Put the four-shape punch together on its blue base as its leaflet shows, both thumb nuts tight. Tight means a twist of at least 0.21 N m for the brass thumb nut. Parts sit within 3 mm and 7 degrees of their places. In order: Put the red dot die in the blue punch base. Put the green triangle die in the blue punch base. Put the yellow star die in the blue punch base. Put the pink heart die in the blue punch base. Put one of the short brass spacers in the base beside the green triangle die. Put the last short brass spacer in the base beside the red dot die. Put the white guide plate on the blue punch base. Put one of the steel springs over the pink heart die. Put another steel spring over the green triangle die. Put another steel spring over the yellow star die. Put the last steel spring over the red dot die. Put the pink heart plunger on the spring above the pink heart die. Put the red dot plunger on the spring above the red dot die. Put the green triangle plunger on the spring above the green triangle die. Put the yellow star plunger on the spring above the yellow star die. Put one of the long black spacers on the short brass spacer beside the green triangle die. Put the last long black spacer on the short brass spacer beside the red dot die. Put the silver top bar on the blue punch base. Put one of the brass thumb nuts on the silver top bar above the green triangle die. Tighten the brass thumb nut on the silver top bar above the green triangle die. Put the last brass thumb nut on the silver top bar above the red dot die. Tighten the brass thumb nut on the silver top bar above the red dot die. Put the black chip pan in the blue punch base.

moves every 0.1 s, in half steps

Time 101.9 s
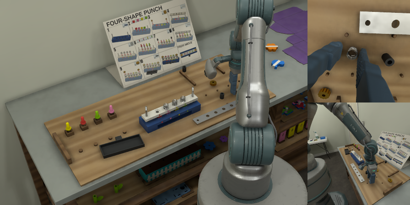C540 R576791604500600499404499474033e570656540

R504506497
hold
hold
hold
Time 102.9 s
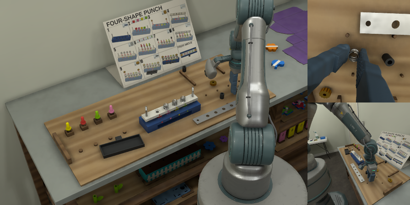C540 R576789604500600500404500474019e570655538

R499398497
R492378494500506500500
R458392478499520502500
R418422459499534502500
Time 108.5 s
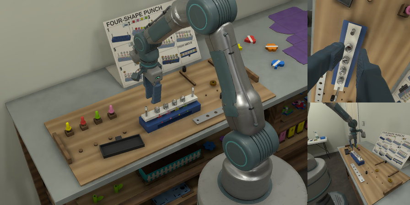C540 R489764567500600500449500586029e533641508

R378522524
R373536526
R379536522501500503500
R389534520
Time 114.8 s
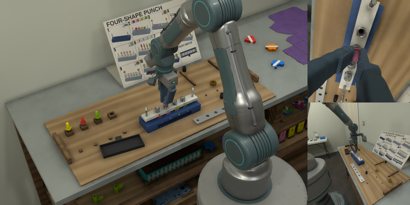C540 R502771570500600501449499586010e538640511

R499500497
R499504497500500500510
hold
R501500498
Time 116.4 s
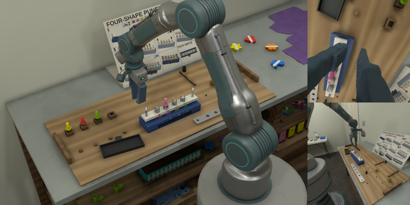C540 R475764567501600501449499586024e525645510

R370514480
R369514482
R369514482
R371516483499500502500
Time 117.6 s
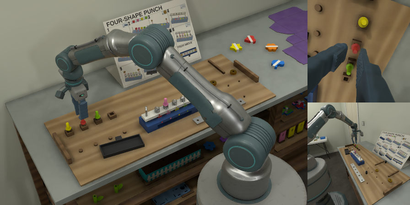C540 R420775560501600500449500586024e493671514

R504498502
hold
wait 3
R504496500
hold
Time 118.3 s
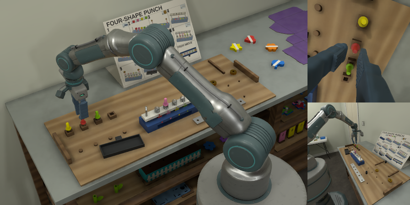C540 R420775560500600500449500586024e493671514

R504496500
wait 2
R503512499
R503528499
R503534499
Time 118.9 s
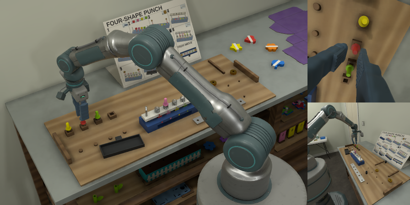C540 R420778560500600500449500586024e493672514

R503530499
R505522498
R506512496500500500476
R504502497
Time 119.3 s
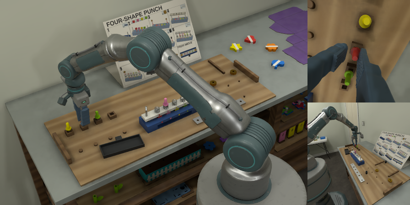C540 R421784560500600500449500586024e491674515

hold
R503498499
hold
R503494499
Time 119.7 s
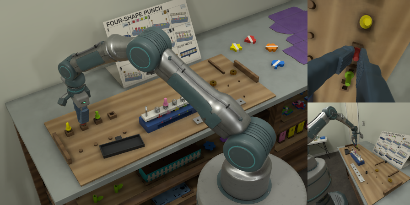C540 R421784560500600500449500586011e491674515

R503486499
R504464500
R511442501
R539426503
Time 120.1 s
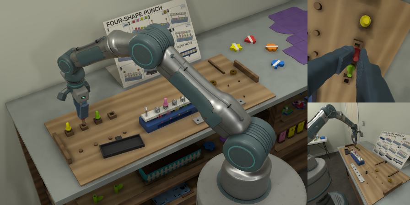C540 R421778560500600500449500586010e493670514

R571426505
R603442507
R622464509500500500500
R629478508
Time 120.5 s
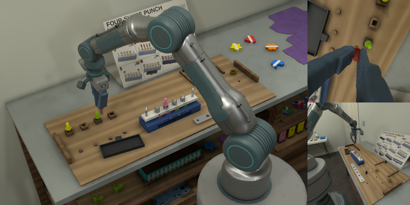C540 R443766561499600500449499586010e507655511

R629480508
R629482508501500498500
R630482511
R631480509
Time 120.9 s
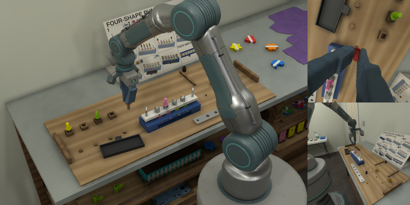C540 R467763563499600501449499586010e524644508

R626480509
R612486507501500498500
R593496505
R560510504
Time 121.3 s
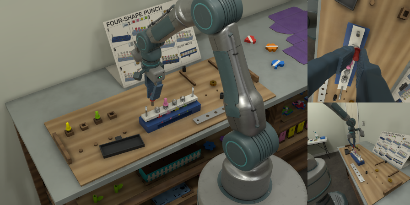C540 R492761564498600501449498586010e537638504

R531520504
R511516501
hold
hold
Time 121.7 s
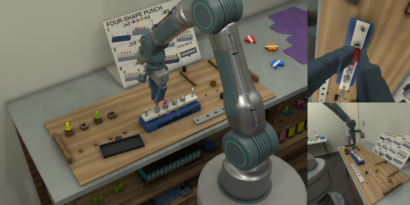C540 R494764564499600501449499586010e537638505

hold
hold
hold
R499498497
hold
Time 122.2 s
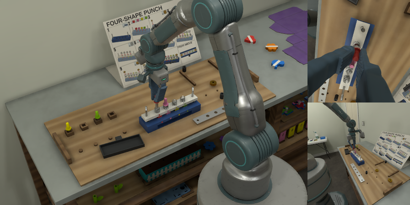C540 R494764564499600501449499586010e537638505

hold
hold
R502504501
R502510501498500499500
R502516501495500497500
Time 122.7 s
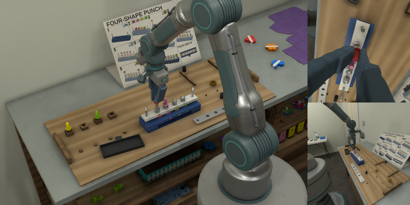C540 R494765564500600500449499586010e537639506

R502520501491500496500
R500520500491500496500
R501516498495500496500
R502510496
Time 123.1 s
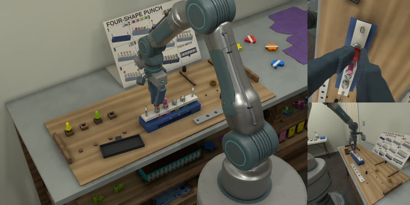C540 R493769565503600495449506586010e534642510

R502506496
R500504500
hold
R499502502
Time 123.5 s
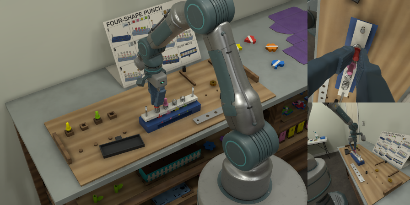C540 R494770565503600495449506586010e533642511

R499502502
R500502500503500504500
R502498496506500505500
R503498495508500506500
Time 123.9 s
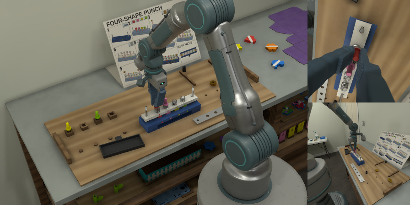C540 R493771565502600496449505586010e534642511

R503500495509500504500
hold
hold
hold
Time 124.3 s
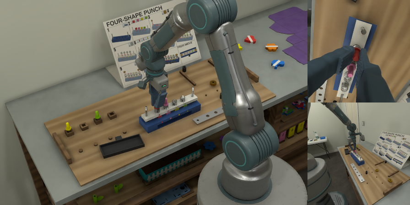C540 R494771565499600501449499586011e534641509

R503502499
R504504497500500500510
hold
R501500498
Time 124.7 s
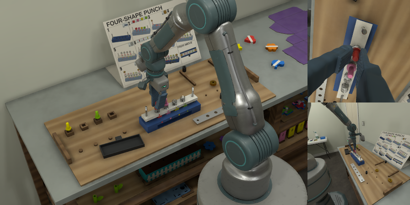C540 R494772565500600501449499586020e534641509

R501498498
hold
R500496500
R500492500
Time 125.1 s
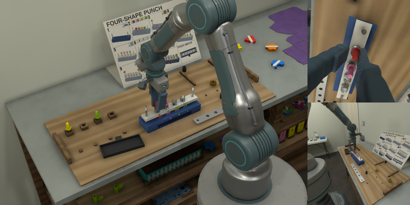C540 R494772565500600501449499586021e534641509

R498474499
R489456499500500500503
R455454501
R417464502
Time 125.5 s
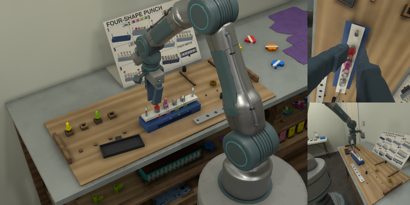C540 R488764565500600501449499586021e534640507

R388484502
R379500502
R377508503
R377508503
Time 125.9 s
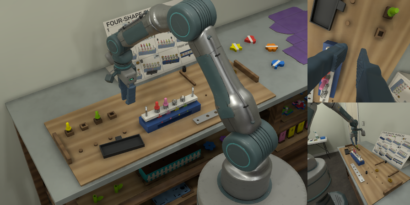C540 R462764567501600500449500586024e521647511

R377508503499500502500
R379512502
R393524502
R415536502
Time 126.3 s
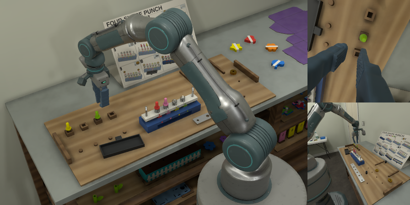C540 R438769568501600500449501586024e506659515

R451542501
R482540500
R501522503
hold
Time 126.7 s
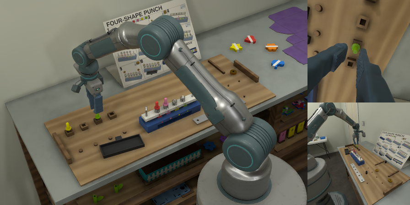C540 R433775568501600500449500586024e500666517

R504498500
R503498499
hold
hold
R504498500
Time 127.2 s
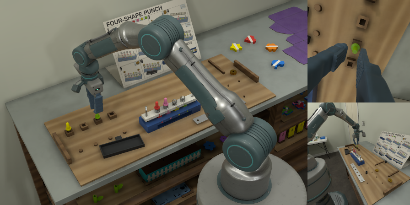C540 R433776568500600500449500586024e500665517

hold
R504496500
hold
hold
hold
